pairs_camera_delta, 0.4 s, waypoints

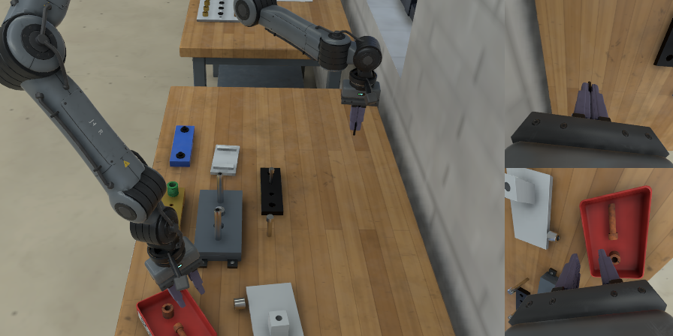R -129 254 1125, 22 74 64, -81 51 -31, 36. L 278 -119 1491, -2 79 62, -99 -8 7, 5. Base. Camera 963, 2 -79 -62

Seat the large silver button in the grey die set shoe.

R: position x=+63 y=-5 z=+9 rotation rx=-14.5 ry=-19.6 rz=-44.6 grip=+4 | L: position x=+0 y=+0 z=+0 grip=-5 | base forward=+0 left=+0 turn_left=+0.0
